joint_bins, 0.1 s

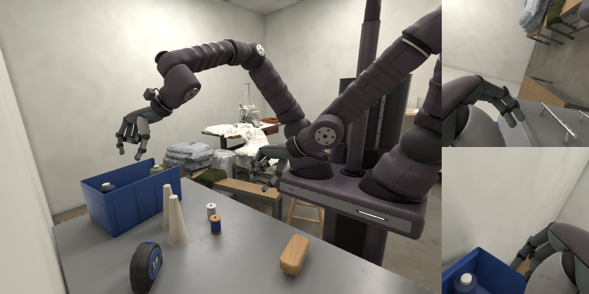R joints 4 20 1 83 108 -53 -80, 688 -388 187, 37 -7 -93, 33 -92 20, 27, tips 15 12 139, 15 72 141, 6 35 79, -9 32 70, -22 32 62. L joints -17 21 29 143 -29 -16 -47, 389 -154 57, 46 -31 -83, 32 93 -17, 41, tips 15 -14 139, 24 -70 141, 6 -70 141, -9 -32 70, -22 -32 62. Torso joints 495. Camera 886 210 346, -66 -71 -26, -72 69 -5

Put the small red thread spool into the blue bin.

127 126 128 130 125 129 132 60 128 128 128 128 128 128 128 128 128 128 128 128 128 128 128 128 128 128 128 128 128 128 92 128 128 128 128 128 128 128 128 128 128 128 128 128 128 128 128
